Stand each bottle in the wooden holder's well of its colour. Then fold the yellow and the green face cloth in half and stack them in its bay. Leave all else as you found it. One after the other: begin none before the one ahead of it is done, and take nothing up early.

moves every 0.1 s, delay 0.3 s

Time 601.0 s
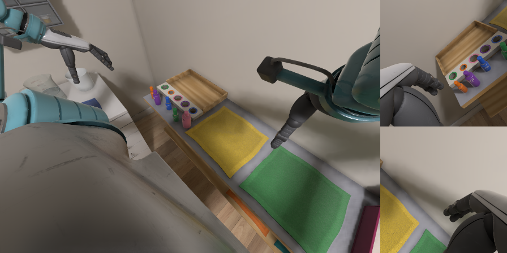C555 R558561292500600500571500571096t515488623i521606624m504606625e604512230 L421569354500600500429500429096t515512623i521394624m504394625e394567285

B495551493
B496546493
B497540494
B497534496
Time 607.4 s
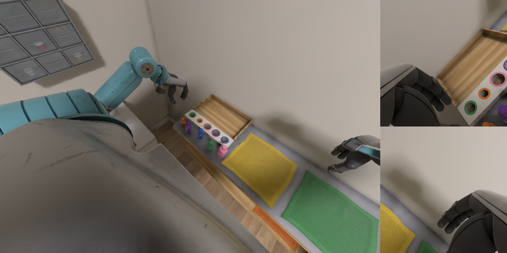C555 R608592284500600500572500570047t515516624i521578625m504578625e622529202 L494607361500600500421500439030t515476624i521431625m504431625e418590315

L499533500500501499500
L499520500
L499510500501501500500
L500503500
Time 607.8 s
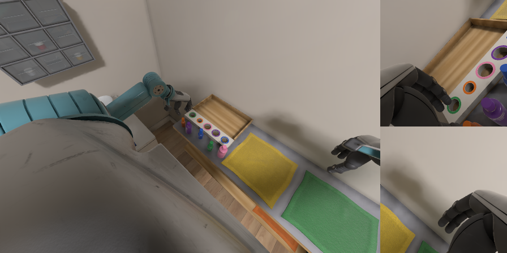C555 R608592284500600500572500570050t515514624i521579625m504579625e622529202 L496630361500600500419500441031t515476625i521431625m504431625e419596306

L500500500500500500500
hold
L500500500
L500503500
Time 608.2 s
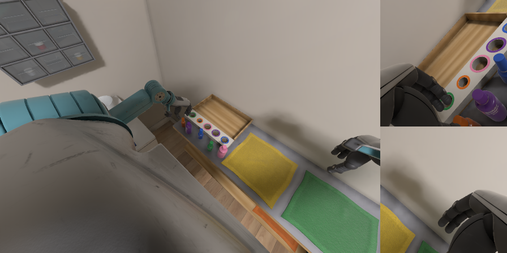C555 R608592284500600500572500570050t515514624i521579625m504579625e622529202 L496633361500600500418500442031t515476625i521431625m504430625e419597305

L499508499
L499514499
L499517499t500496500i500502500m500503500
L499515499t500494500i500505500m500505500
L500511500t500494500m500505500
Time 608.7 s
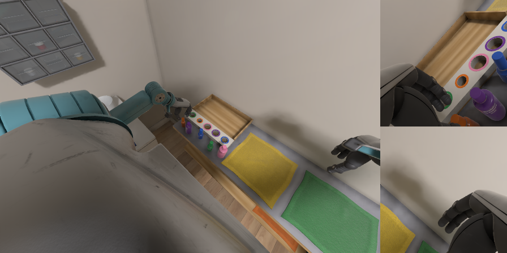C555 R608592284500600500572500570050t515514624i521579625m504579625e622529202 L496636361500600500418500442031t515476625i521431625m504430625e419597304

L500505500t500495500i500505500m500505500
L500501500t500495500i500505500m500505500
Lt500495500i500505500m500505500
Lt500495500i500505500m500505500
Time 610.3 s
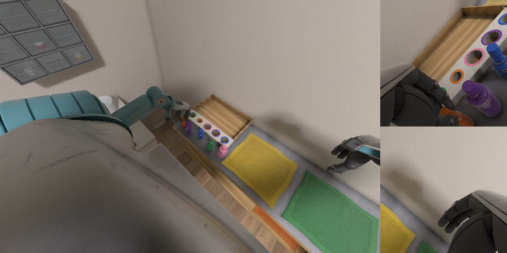C555 R608592284500600500572500570050t515514624i521579625m504579625e622529202 L496639360500600500418500442009t515465624i522442625m504440625e419598303

L543495509
L542498508i499501500m500505498e539511518
L533499507t500493498
R500500500 L522500504t500494498
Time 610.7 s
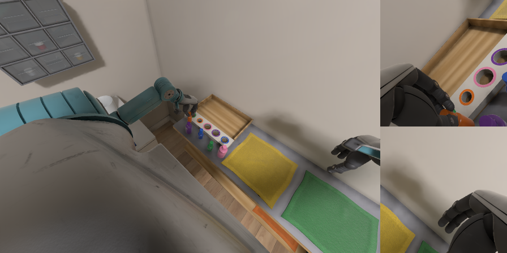C555 R608592284500600500572500570050t515514624i521579625m504579625e622529202 L507632363500600500418500442008t516464624i521443624m504440626e426599311

L511500502m501505498
L504500501
hold
hold
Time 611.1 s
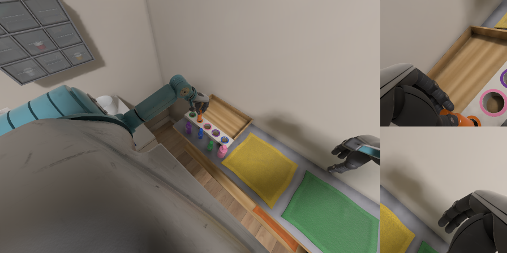C555 R608592284500600500572500570050t515514624i521579625m504579625e622529202 L520631365500600500418500442008t516464624i521443625m503440626e439602317

hold
L500505501
L500510501
L500514501
L500515500t498495498
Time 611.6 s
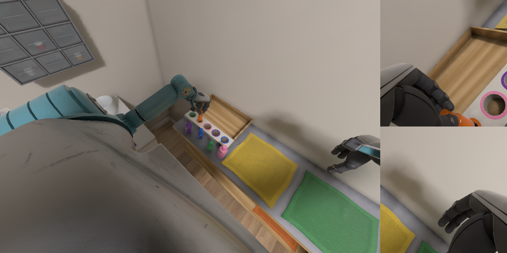C555 R608592284500600500572500570050t515514624i521579625m504579625e622529202 L520631366500600500418500442008t516464624i521443625m504440626e440602317

L500514500
L500512500
L500507500
hold
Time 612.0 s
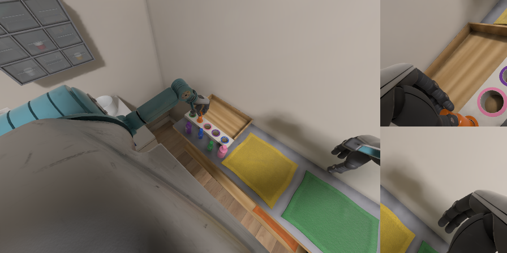C555 R608592284500600500572500570050t515514624i521579625m504579625e622529202 L520637366500600500418500442008t516464624i521443625m504440626e440603315

Lt499493498
Lt499492498i500502499m500506497
Lt500491498i500503499
L500501500
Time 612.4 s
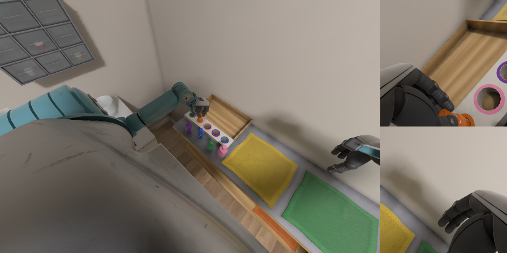C555 R608592284500600500572500570050t515514624i521579625m504579625e622529202 L520639366500600500418501442008t515464624i521443625m504440625e440604315

L500500500i500502499
hold
hold
L500500500t499496499i500501500m500503499
L500499500t500501500i500501500m500501500
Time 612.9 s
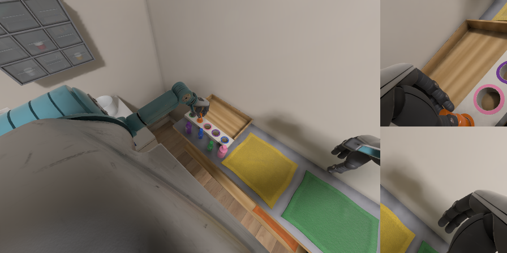C555 R608592284500600500572500570050t515514624i521579625m504579625e622529202 L520639366500600500418500442007t515464624i521444624m504440625e440603315

Li500499500m500499500
L500498500t500502500i500498500m500498500
L500493498t500502500i500497500m500498500
L500488493t500503500i500497500m500497500
L500486479t500508500i500491501m500492500
L499487464t500508500i500491501m500494500
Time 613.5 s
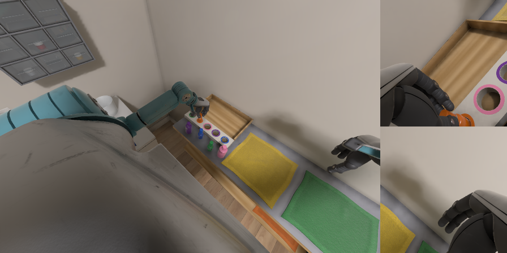C555 R608592284500600500572500570050t515514624i521579625m504579625e622529202 L520638366500600500418500442010t515466624i521443625m503438626e440603315

L499491455m501496500
L500496455i500496500
L500499466t500502500
L500500479t500501500
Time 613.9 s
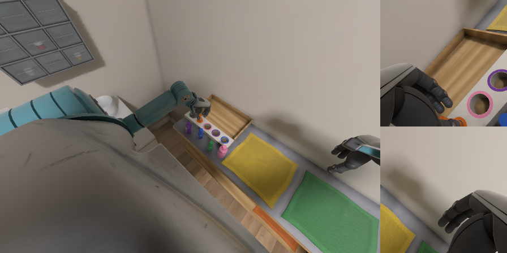C555 R608592284500600500572500570050t515514624i521579625m504579625e622529202 L520632355500600500418501442026t515473624i521433626m503431626e437605310

L500500490
hold
hold
hold
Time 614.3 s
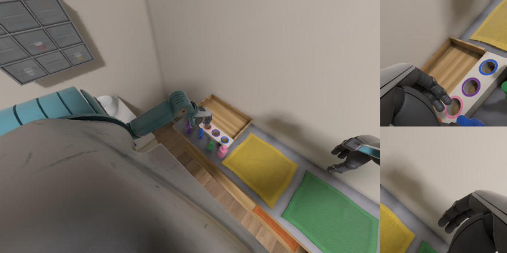C555 R608592284500600500572500570050t515514624i521579625m504579625e622529202 L520632342500600500418500442030t515475624i521431625m504431626e435606305

L499504500
L498509499
L499514498
L499517499t500497500i500503500m500503500
L500515500t500495500i500505500m500506500
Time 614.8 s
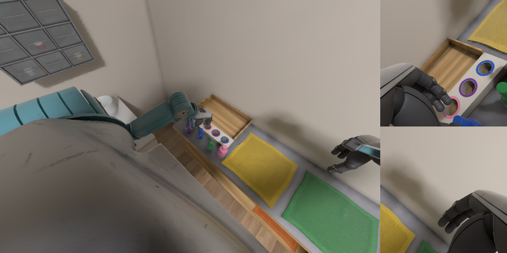C555 R608592284500600500572500570050t515514624i521579625m504579625e622529202 L520632342500600500418500442030t515475624i521431625m504431626e435606305

L500511500i500505500
L500506500t500496500i500505500m500506500
Lt500496500i500505500m500506500
Lt500496500i500505500m500506500
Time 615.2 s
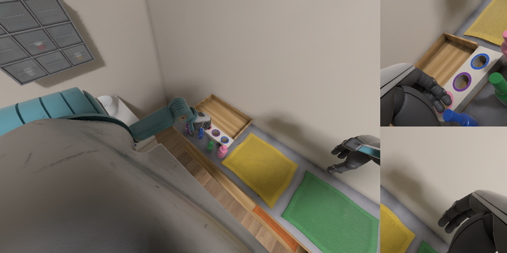C555 R608592284500600500572500570050t515514624i521579625m504579625e622529202 L520639341500600500418500442023t515472624i521434625m504435626e434607302

Lt500496500i500506500m500506500
Lt500501500i500506500m500501499
Li500504500
Lt500494499i500502499m500503499
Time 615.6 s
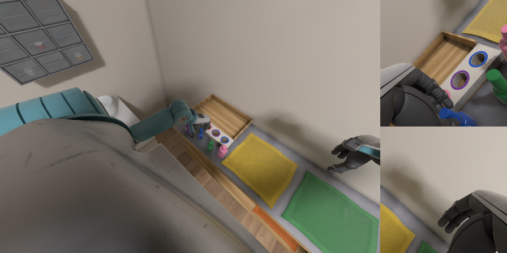C555 R608592284500600500572500570050t515514624i521579625m504579625e622529202 L519640341500600500418500442013t515469624i521440626m504441626e434607302

Lt501489497i500503498m500505499
L500499500t500492498i500501499m500503499
L500495500t500493498i500503499m500503499
L500489500t500493498m500504498
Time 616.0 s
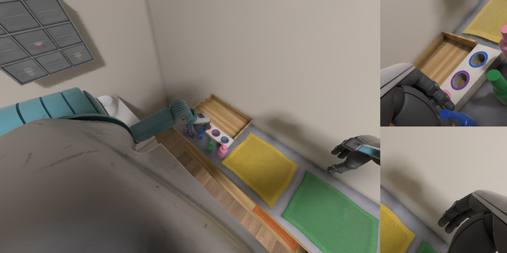C555 R608592284500600500572500570050t515514624i521579625m504579625e622529202 L519640341500600500418500442013t515470625i521443626m504442625e434607302

L503479499i499504498m500505498
L509473497
L524480494
L539492490t500492498i500504499
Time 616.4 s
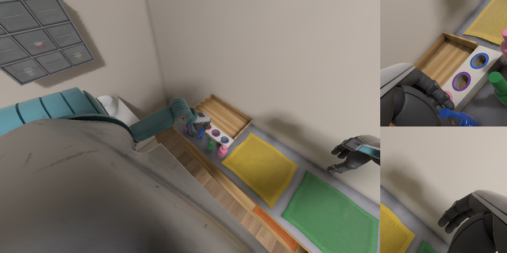C555 R608592284500600500572500570050t515514624i521579625m504579625e622529202 L520637341500600500418500442011t516468624i521442626m504442626e434607304

L547498488t500491498
L547499488i500505499
L542499489t500490497m501505497
L536500490t500489497m501506497
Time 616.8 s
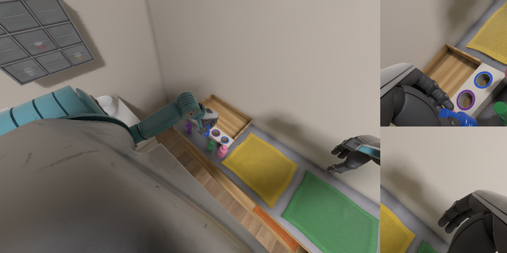C555 R608592284500600500572500570050t515514624i521579625m504579625e622529202 L529630339500600500418500442011t516468624i521442625m504442626e445609307

L525500493
L515499496t500490497
L507499498
L502500500
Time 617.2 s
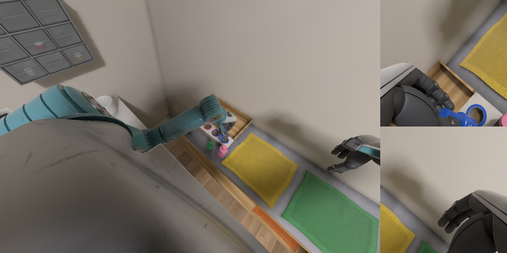C555 R608592284500600500572500570050t515514624i521579625m504579625e622529202 L547630334500600500418500442010t516467624i521443625m504442625e463611307

hold
hold
L499505501
L499511502
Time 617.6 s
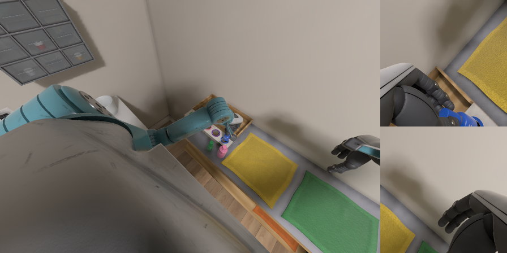C555 R608592284500600500572500570050t515514624i521579625m504579625e622529202 L551630333500600500418500442010t516467624i521443625m504442626e466611307

L499515502
L499515501
L499514500
L500512500
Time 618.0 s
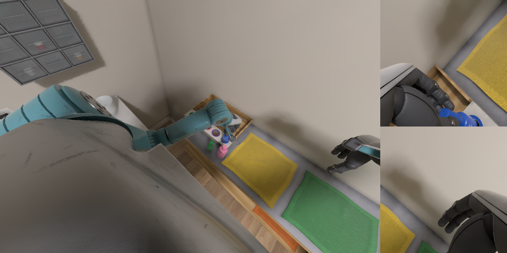C555 R608592284500600500572500570050t515514624i521579625m504579625e622529202 L551633334500600500418500442010t516467624i521443625m504442626e465612306

L500507500
hold
hold
hold
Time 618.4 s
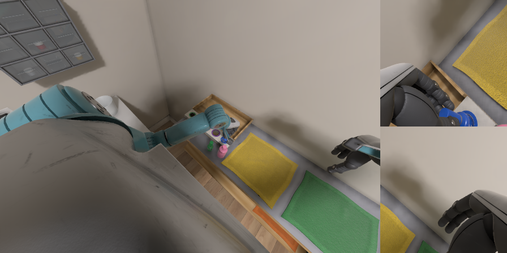C555 R608592284500600500572500570050t515514624i521579625m504579625e622529202 L551639334500600500418500442010t516467624i521443625m504442626e464612305

L500500500t500495499i500503499m500503499
L500499500t500501500i500501500m500501500
Li500499500m500499500
L500498500t500501500i500498500m500498500
L500493500t500501500i500497500m500497500
L499486497t500502500i500497500m500497500
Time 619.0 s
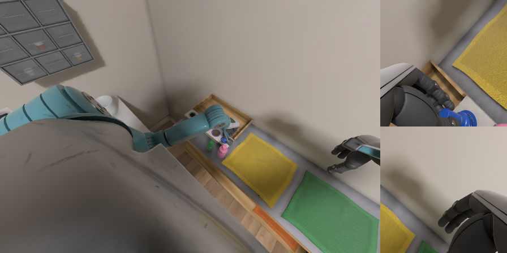C555 R608592284500600500572500570050t515514624i521579625m504579625e622529202 L551639334500600500418500442012t516469625i521442626m504442626e463612304

L495479486t500508500i500491500m500491500
L490475473t500507500i500491500
L487477463t500504500
L487482461
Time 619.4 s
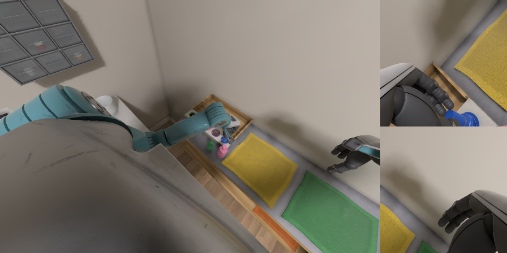C555 R608592284500600500572500570050t515514624i521579625m504579625e622529202 L550634333500600500418500442017t516471625i521439626m504438626e464612305

L490494471
L494503485
L498505494
hold
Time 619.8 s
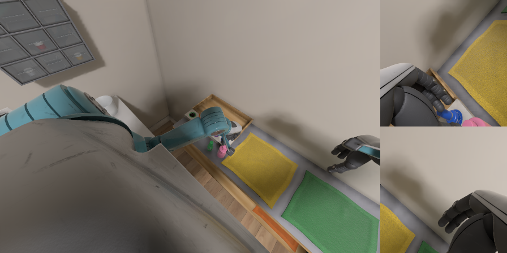C555 R608592284500600500572500570050t515514624i521579625m504579625e622529202 L545626317501600500418501442030t516476625i521431626m504431626e462614299

hold
hold
L499504500
L499509500
L499514500
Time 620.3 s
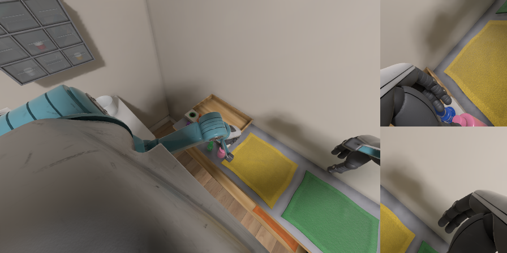C555 R608592284500600500572500570050t515514624i521579625m504579625e622529202 L544627315500600500418500442030t516476625i521431626m504431626e461615298

L499517500t499496500i500503500m500504500
L500515500t499493500i500506500m500506500
L500511499m500506500
Lt500494500i500506500m500507500
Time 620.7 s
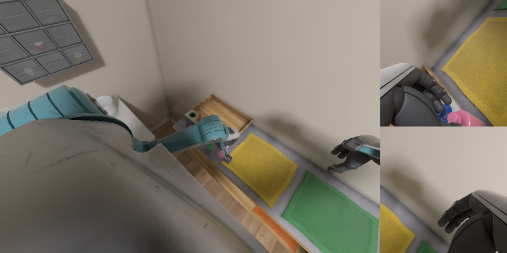C555 R608592284500600500572500570050t515514624i521579625m504579625e622529202 L544631315500600500418500442030t516476625i521431626m504431626e459615297

Lt500495500i500506500m500506500
L500500500t500495500i500506500m500507500
Lt500499500i500506500m500501499
Lt500500499
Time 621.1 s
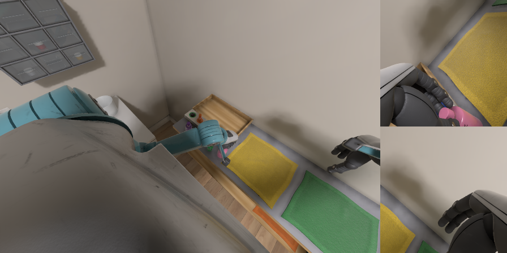C555 R608592284500600500572500570050t515514624i521579625m504579625e622529202 L544635315500600500418500442016t515469625i521438626m504439626e457615296

Lt500493498i499503499m500504498
Lt501488497i499504498m500506498
hold
hold
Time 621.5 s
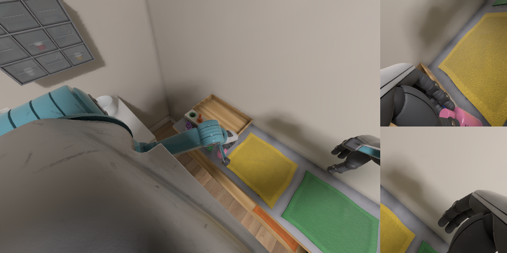C555 R608592284500600500572500570050t515514624i521579625m504579625e622529202 L544635315500600500418500442012t515469625i521443626m504440626e457615296

L500495500t500491497i500505498
L500488501
L499477503
L498469507
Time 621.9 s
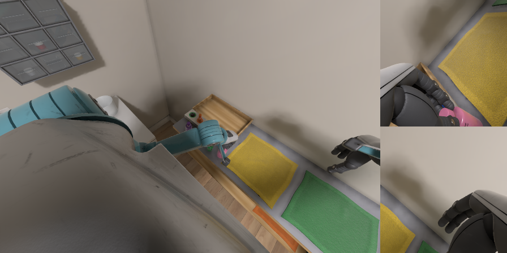C555 R608592284500600500572500570050t515514624i521579625m504579625e622529202 L544635315500600500418500442011t516467625i521442626m504441626e457615296

L493474521t500490497
L488483536t500488497i499505498
L485492545i499506498m501506498
L484498547
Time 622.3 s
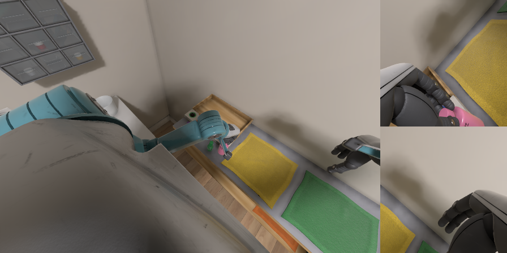C555 R608592284500600500572500570050t515514624i521579625m504579625e622529202 L542624319500600500418500442010t516467624i521442625m504441626e461614301

L484500547
L484500546
L486501542
L488503535
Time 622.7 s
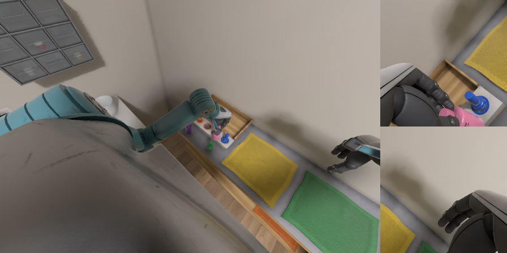C555 R608592284500600500572500570050t515514624i521579625m504579625e622529202 L537622336500600500418500442010t516466625i521442625m504441626e457611307

L492506523
L496508512
L498506504
Lt499488496
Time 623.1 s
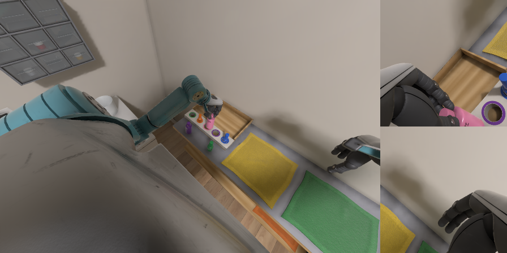C555 R608592284500600500572500570050t515514624i521579625m504579625e622529202 L531624354500600500418500442010t516467625i521442625m504441626e451606315

hold
hold
hold
hold
